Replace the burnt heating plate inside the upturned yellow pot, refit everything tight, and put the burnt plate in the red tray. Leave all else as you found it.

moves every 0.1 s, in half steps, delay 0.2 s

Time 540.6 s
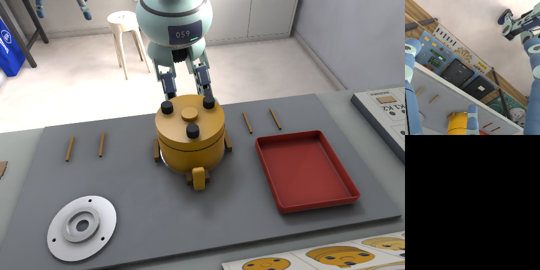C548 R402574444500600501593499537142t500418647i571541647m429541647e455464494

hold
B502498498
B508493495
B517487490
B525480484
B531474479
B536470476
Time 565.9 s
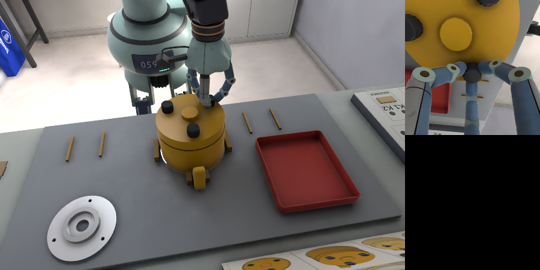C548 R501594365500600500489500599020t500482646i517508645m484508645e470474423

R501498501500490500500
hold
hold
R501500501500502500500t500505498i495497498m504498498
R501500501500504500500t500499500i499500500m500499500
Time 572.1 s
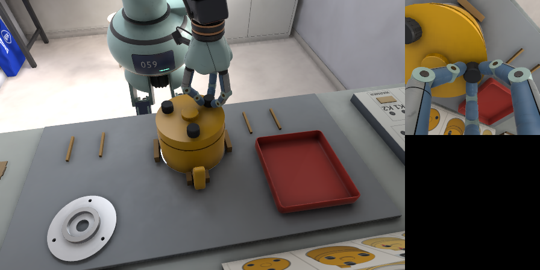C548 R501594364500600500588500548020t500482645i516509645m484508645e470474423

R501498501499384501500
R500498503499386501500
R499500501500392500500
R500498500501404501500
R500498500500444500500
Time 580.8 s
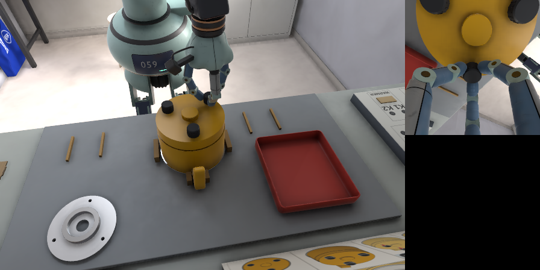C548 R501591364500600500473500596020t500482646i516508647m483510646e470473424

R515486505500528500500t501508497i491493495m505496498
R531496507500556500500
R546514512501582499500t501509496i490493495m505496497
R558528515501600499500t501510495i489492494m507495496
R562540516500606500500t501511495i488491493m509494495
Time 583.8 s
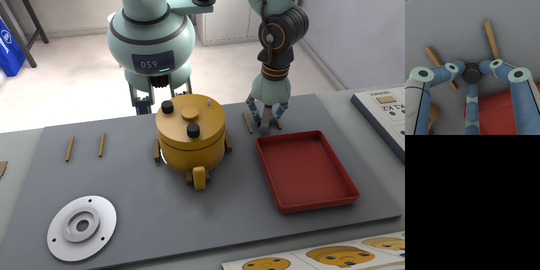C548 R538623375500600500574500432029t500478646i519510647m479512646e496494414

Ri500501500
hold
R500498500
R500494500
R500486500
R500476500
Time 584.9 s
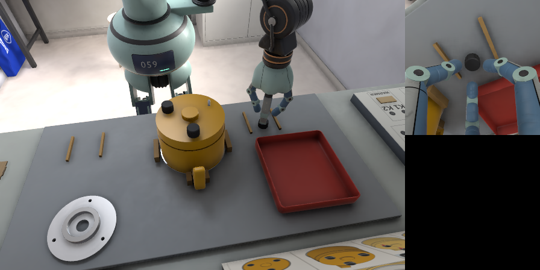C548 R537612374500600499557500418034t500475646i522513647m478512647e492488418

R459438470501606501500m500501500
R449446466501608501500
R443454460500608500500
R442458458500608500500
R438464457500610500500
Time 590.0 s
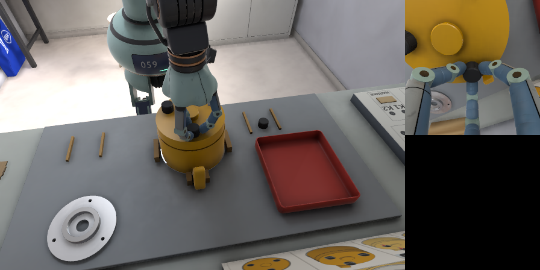C548 R493595342500600500575500434020t500481646i515509646m485508646e469483410

R499498501499390501500
R499498501499392501500
R500498500499392501500
R500498500499390501500
R499498501499390501500
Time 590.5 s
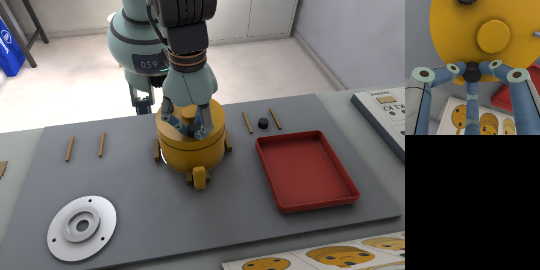C548 R493595342500600500595500532020t500482646i516509646m485508646e469483410

R499498501499392501500
R499498499500394500500
R499498499500396500500
R499498499499410501500
R500498500499446501500
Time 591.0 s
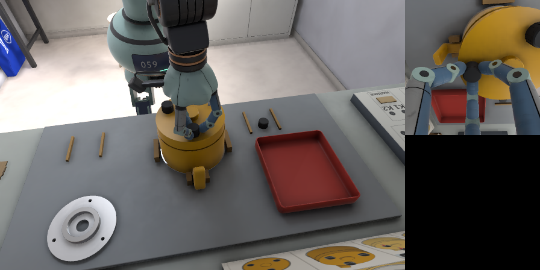C548 R493595342500600500521500598020t500482646i516509646m485509646e469483410

R500498500500482500500
hold
hold
Rt500507497i491491494m510496495
R499498499500502500500t500502499i497497498m503499498
R499498499500506500500t500499500i501501500m499501500
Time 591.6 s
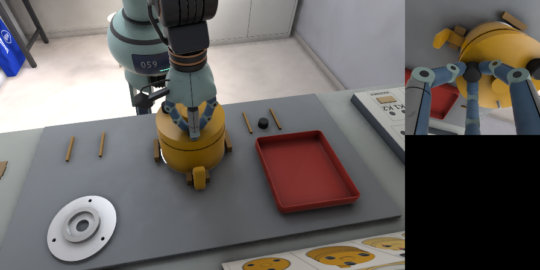C548 R493594342500600500488500599020t500481646i516509646m485509646e469483410

R500498500499516499500t500497500i502501500m497501500
R500498500499548499500t500497500i502501500m498501500
R500500500500584500500
R500500500501604499500t500500499
R500500500501612499500t500501500
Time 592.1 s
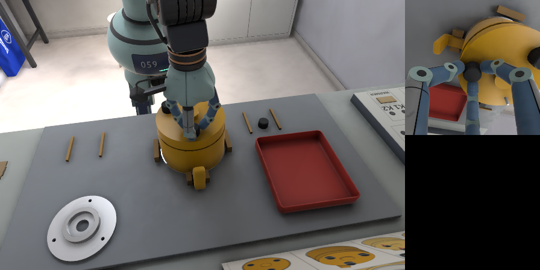C548 R493594342500600500534500594027t500478646i519511647m482511646e469483411

R500500500501616499500t500500501i501501500m498501500
R501500501500616500500t500499501
R500500500500616500500i501501500m498501500
R500500500501614499500t500499500
R500500500501618499500t500499500
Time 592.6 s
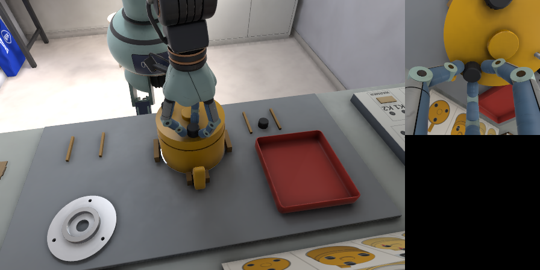C548 R493594342500600500599500512029t500478646i520512647m480512646e469483411

R500500500500618500500
R500500500500614500500
R500500500501616499500
R500500500500616497500
R500500500500616500500
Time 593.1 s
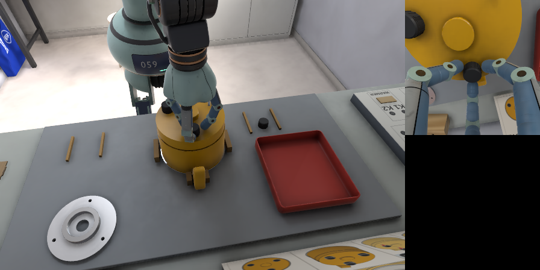C548 R493594342500600500563500423030t500477646i520512647m480512646e469483411

R500498500500616500500
R500500500500616500500
R500500500501616499500
R500500500500618497500
R500500500499618499500
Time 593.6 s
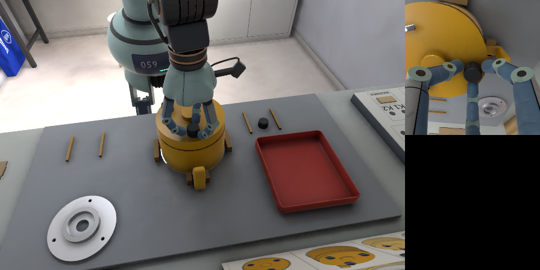C548 R493594342500600500459500409030t500477646i520512647m480512646e469483411

R500500500500618500500
R500500500500616500500
R500500500500614500500
R500500500501610499500
R500500500501596499500
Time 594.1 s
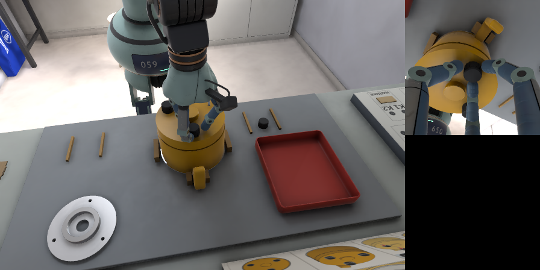C548 R493594342500600500400500507030t500477646i520512647m480512646e469483411

R500500500500558500500
hold
hold
hold
Rt500505500i496497500m504498500
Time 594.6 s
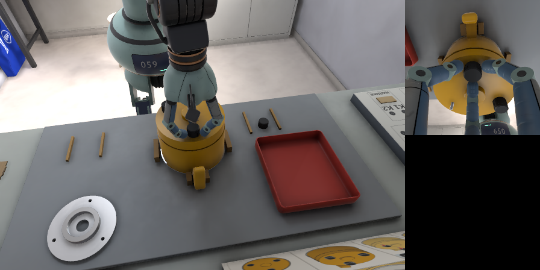C548 R493594342500600500409500541030t500477646i520512647m480512646e469483411

R500500500500498500500
Rt500505500i496497500m504498500
R500500500500496500500t500499500i499500500m504497500
R500500500500488500500t500501500i498499499m501499500
R500502500500476500500t500505498i493496497m505497497
R500502500500446500500t500509496i489493494m510495494
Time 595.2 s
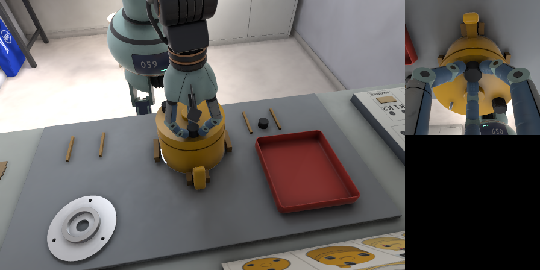C548 R493594342500600500407500536023t500480647i517510647m484509647e469483411

R500500500500416500500t500507497i491494496m508496496
R500500500499396501500t500507497i490493495m509496496
R500498500499388501500t500508497i489492494m510495495
R500498500500386500500t500509496i488492493m512495494
R500498500500386500500t500510496i487491493m513494494
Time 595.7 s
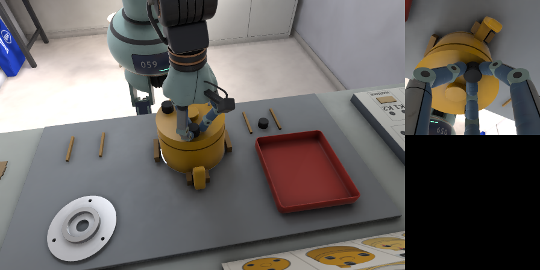C548 R493594342500600500409500459020t500482646i515510646m484508646e469483411

R500498500500386500500
R500498500499386501500i487490493
R500498500499384501500m514495494
R503498500500384500500
R501498499500384500500
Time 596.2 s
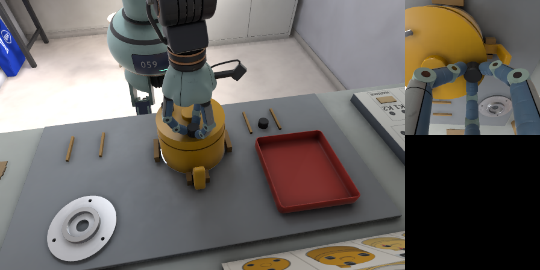C548 R493594342500600500505500400020t500483646i515510646m484508646e469483411

R500498500499384501500
R501498501499386501500
R501498501500386500500
R501498501501386501500
R501498501499384501500
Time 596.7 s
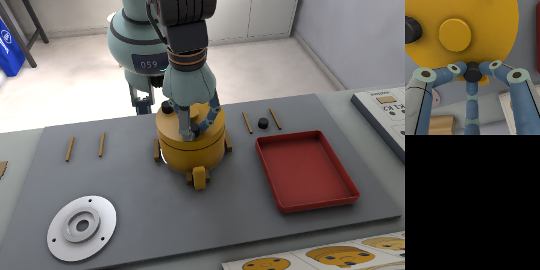C548 R493594342500600500591500460020t500482646i515510647m484508646e468483411

R501500501499384501500
R501500501500384500500
R501498501501384501500m514496493
R501498501499386501500
R501500501499384501500
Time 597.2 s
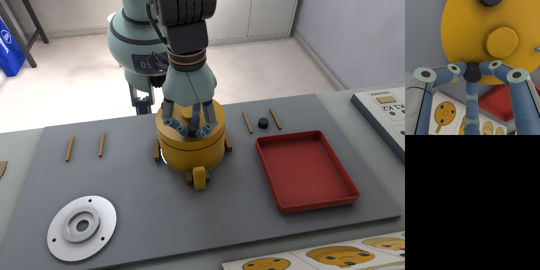C548 R493594342500600500578500563019t500482646i515509647m485508646e469483411

R500498503500386500500
R500498503501392501500
R499500501500404500500
R499498501500442500500
hold
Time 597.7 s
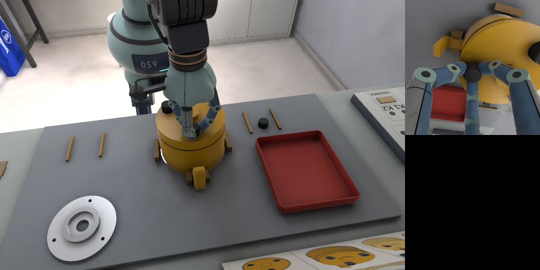C548 R493594342500600500497500600019t500482646i516509647m485508646e469483411

hold
R500498500500500500500t500509496i489492494m511498495
Rt500508496i490493494m510499496
Rt500506497i492494496m508499497
R499500501500502500500t500502499i497498499m503499499
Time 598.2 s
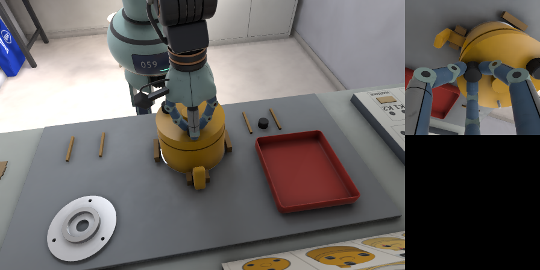C548 R493594342500600500488500599020t500482646i516509647m485509646e469483411

R499500501500504500500t500499500i501500500m499500500
R499500501500506500500t500497500i502501500m497501500
R500500500500516500500t500496500i503502500m497502500
R500500500500548500500
R500500500500582500500i502502500
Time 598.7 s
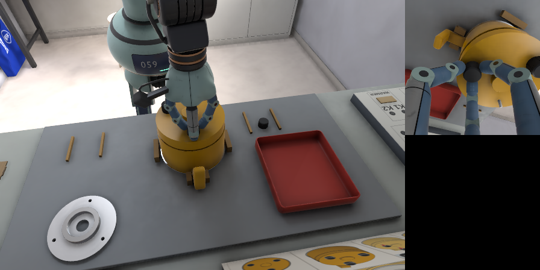C548 R493594342500600500495500600026t500479646i518510647m482510646e469483411

R500498500500604500500m499501500
R501498499501612499500i501500500m499501500
R501500499501616499500
R500500500500616500500
R500500500500616500500m499500500
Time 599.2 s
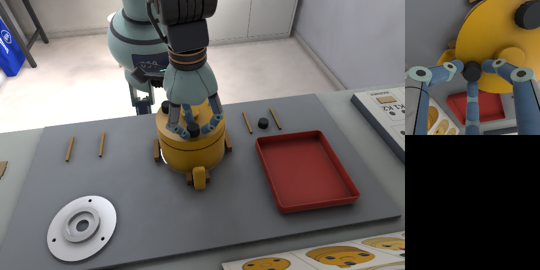C548 R493594342500600500579500561030t500477647i520512647m480511646e469483411

R501500501501614499500
R500500500501616499500
R500500500500618500500
R500500500500616500500
R500500500499616499500
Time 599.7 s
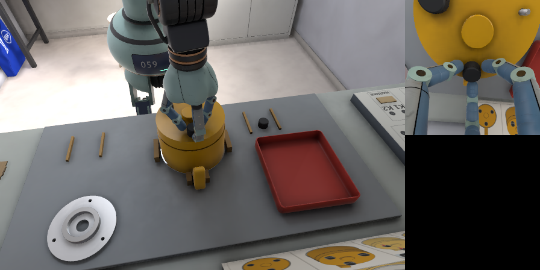C548 R493594342500600500585500447030t500477647i520511647m480511646e469483411

R500500500499616499500
R500500500501616499500
R500500500501616499500
R500500500500618500500
R500500500500618500500
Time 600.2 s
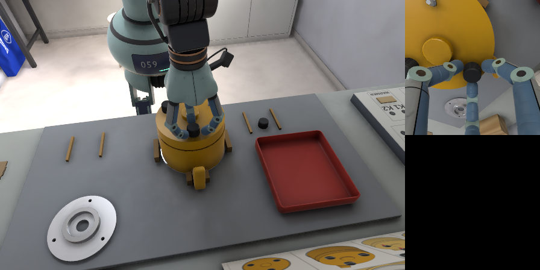C548 R493594342500600500490500400031t500477647i520511647m480511646e469483411

R500500500500618497500
R500500500500616497500
R500500500500616500500
R500500500500616500500
R500500500500614500500
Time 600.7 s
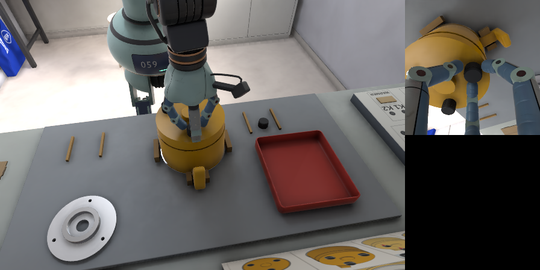C548 R493594342500600500411500455031t500477647i520511647m480511646e469483411

R500500500500610500500
R500500500500596500500
R500500500500558500500
hold
hold
